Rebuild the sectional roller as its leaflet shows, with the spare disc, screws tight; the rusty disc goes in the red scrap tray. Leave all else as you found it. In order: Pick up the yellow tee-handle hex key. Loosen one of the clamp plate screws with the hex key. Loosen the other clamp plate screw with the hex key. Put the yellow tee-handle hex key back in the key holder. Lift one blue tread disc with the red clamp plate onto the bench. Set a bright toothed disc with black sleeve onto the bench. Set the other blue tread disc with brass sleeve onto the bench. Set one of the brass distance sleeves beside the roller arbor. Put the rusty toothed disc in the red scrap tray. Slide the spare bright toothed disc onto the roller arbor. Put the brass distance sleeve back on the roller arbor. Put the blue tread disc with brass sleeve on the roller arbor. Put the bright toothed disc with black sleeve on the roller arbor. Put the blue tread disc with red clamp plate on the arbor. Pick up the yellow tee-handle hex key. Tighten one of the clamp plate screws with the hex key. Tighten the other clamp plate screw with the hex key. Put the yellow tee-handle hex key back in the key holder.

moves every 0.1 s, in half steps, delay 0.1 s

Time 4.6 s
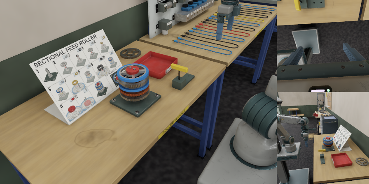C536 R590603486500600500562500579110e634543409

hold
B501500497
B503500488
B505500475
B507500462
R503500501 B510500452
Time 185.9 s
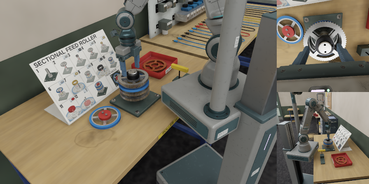C536 R485626464500600500564500577074e550508462

R432484439
R420510432
R422524431
R428540434
R435556441
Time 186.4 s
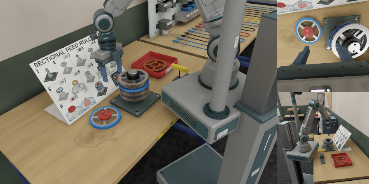C536 R465628447500600500564499577074e532516461

R445574454
R459588464
R474598476
R484598486
R493582493
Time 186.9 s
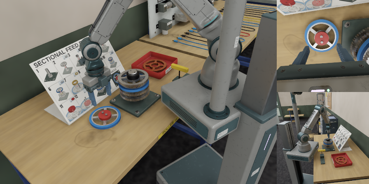C536 R454652438501600500564499577074e512530457

R497560499
R500532500
hold
hold
hold
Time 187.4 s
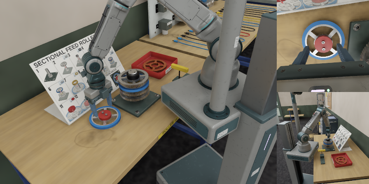C536 R454660438500600500564500577074e508535456

R501506502
R501514502
R503526501
R501536502
R501542502
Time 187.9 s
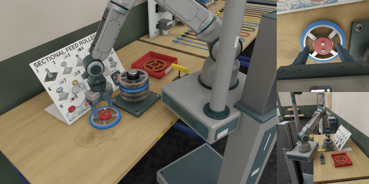C536 R454665438500600500564500577074e505538456

R500540500
R500524500
R500510500
hold
hold
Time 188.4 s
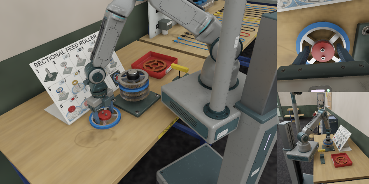C536 R454671438500600500564500577074e502541455

R500500500500500500460
R502500499500500500460
R502500499500500500460
R500498500500500500490
R500500500500500500490
R500500500500500500490
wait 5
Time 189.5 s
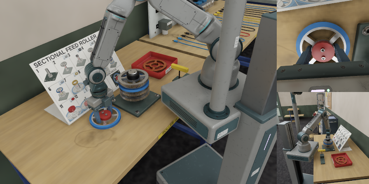C536 R454671438500600500564500577061e502541455

R501472502
R501442502e528466515
R502410503
R506392506
R509384506
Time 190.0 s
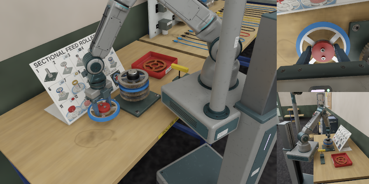C536 R454655439500600500564500577061e511531458

R514386510
R518388517
R524392523
R536398532
R548408543
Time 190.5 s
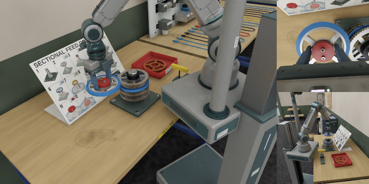C536 R461626444500600500564500577061e531516460

R561426554
R572448563
R579472571
R579494571
R566524560
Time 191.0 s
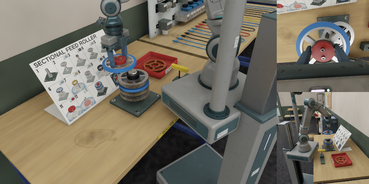C536 R482615462500600500564500577061e553507460

R550550547
R530560526
R514552510
R504528502
hold
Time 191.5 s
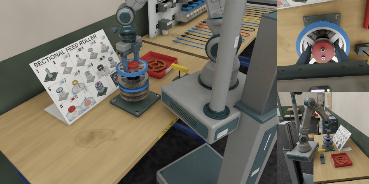C536 R487628467500600500564500577061e551508463

hold
hold
R500498500
R500500500
R500508500
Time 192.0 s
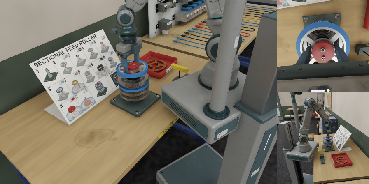C536 R487628467500600500564500577061e550508463

R500514500
R500516500
R500514500
R500514500
R498514501
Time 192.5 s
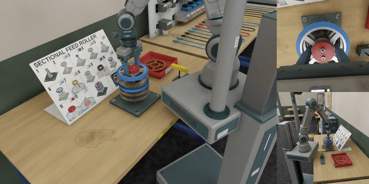C536 R488633467500600500564500577061e547509464

hold
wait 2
R500502500
R500502500500500500513
hold
hold
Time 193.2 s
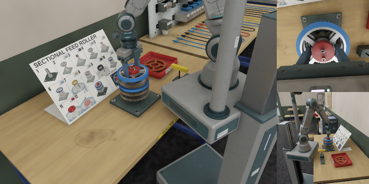C536 R487633467500600500564500577074e547510464

hold
R501498502
R501484502
R500468500
R502452499
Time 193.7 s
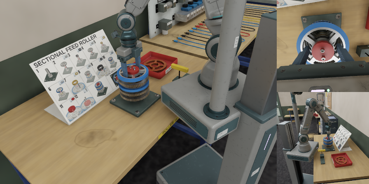C536 R488630467500600500564500577074e549509463

R500442500
R500450500
R500464500
R500480500
hold
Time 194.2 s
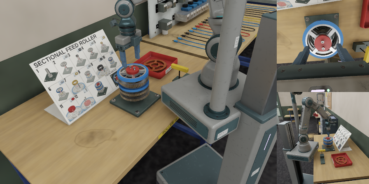C536 R488619467500600500564500577074e557506460

hold
hold
B498500496
B493500485
B486500468
B479501452
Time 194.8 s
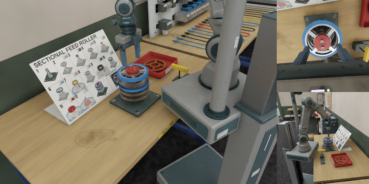C536 R490619469500600500567500574074e559506458

R501500502 B473501441
B469502434
B468502430
B468502430
B470502436
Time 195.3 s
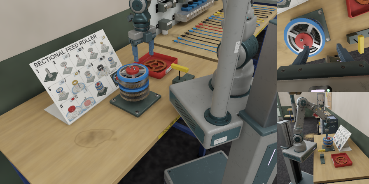C536 R506619476500600500582500558074e571506450

B474502444
B480501457
B487501473
B494500489
R499500498
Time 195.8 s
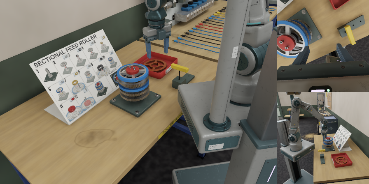C536 R518619479500600500590500543074e577506443

hold
hold
hold
hold
R521508511500526500536
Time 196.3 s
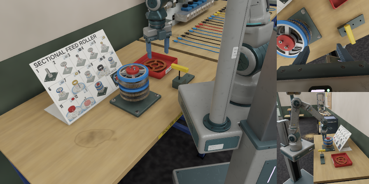C536 R518619478500600500590500543074e577506443

R544518522500554500500
R564534531500576500500
R574548536500590500500
R578556539500594500500
R575556538500592500500
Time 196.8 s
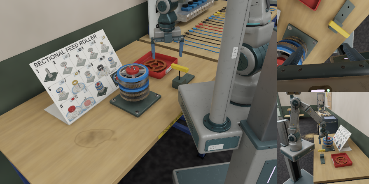C536 R532627485500600500599500483110e579506446

R561550530502574499500
R543542520502550499500
R521524511500526500500
hold
hold
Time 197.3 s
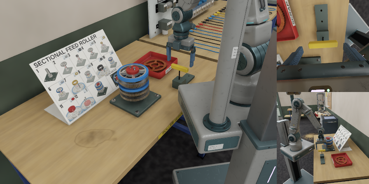C536 R544638491500600499578500437110e577508451

hold
R500500500
R500504500
R502522499
R500542500500502500500
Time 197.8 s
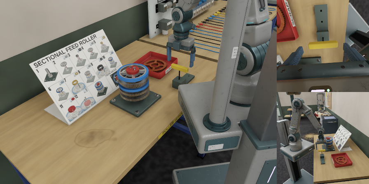C536 R544639491500600500578500437110e576509453

R499552498
R499548498500502500500
R502530499
R502512499
hold
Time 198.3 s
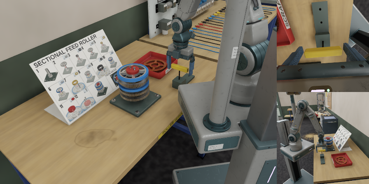C536 R544650491500600500577500436110e571513461

R500500500
R498500501500500500460
R500500500500500500460
R500500500500500500460
R500498500500500500490
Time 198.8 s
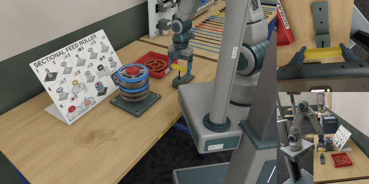C536 R544650491500600500577500436089e570513461

R500498500500500500490
R500500500500500500490
hold
hold
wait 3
R500476500
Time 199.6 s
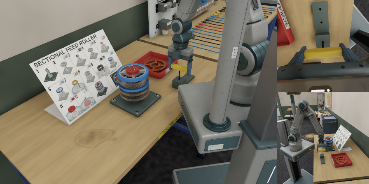C536 R544650491500600500577500436089e570513461

R500454500
R500442500
R500438500
R500436500500498500500
R496436498500492500500
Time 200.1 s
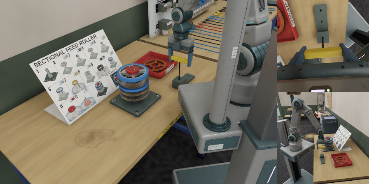C536 R544633491500600500578500437089e579507448

R490440495500480500500
R483442492500464500500
R474444488500444500500
R469448484499428498500
R462454481499416498500
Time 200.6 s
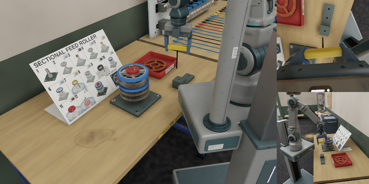C536 R539619488500600500596500474089e584504438

R457460480500408500500
R456466478498406501500
R456470478498404501500
R456474478498404501500
R457476477500404500500
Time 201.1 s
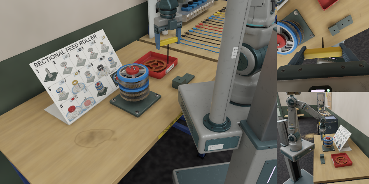C536 R527609482500600500581500558089e584504435

R457478477500404500500
R457480480498404501500
R459482479498404501500
R457484477501404502500
R457482477501406502500
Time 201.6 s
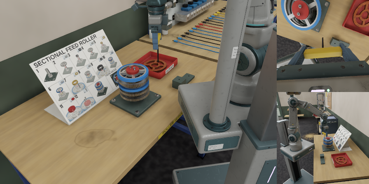C536 R515604476500600500504500600089e582504436

R456482478498406501500
R456482478498404501500
R456482478500404500500
R457482477501404502500
R456482478498404501500
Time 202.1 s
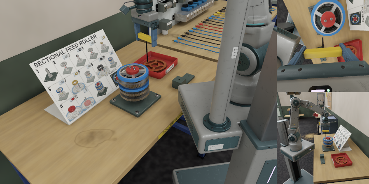C536 R503599470500600500424500565089e577506440

R457482480500404500500
R459486479500406500500
R461492479498412501500
R466498483499426503500
R479500489501456502500
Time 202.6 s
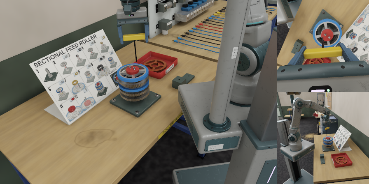C536 R491596465500600500401500487089e572508445

R494500494500484500500
hold
hold
R501512502
R501524502
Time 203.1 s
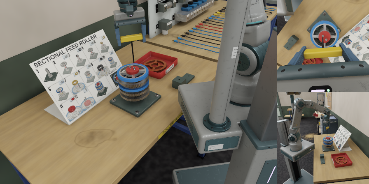C536 R491597465500600500402500480089e571508446

R501526502
R501522502500498500500
R500520500
R500516500
R500510500
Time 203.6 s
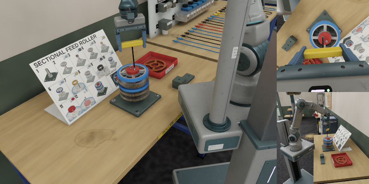C536 R491603465500600500402500479089e569509448

hold
hold
R501504502502526499500
R501504502502550499500
R501504502502560499500
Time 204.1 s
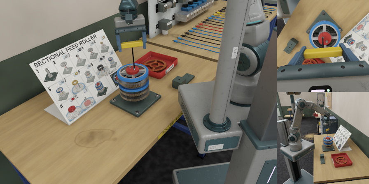C536 R491603465500600500400500497089e569509447

R501504502500564500500
R501504502502582499500
R501504502502602499500
R501504502502610499500
R503504501502612499500
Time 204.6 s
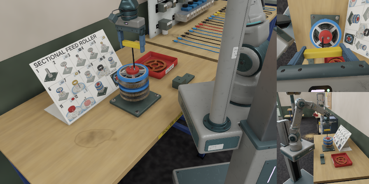C536 R491603465500600500429500571089e568508445

R503504501502612499500
R503504501501612497500
R501504502499612498500
R503504501499612498500
R503504501502612499500
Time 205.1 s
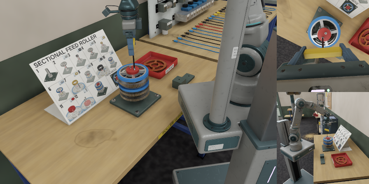C536 R491603465499600500535500593089e567508442

R502504499502612499500
R502504499499612498500
R500504500499612498500
R502504499499612498500
R502504499500612500500
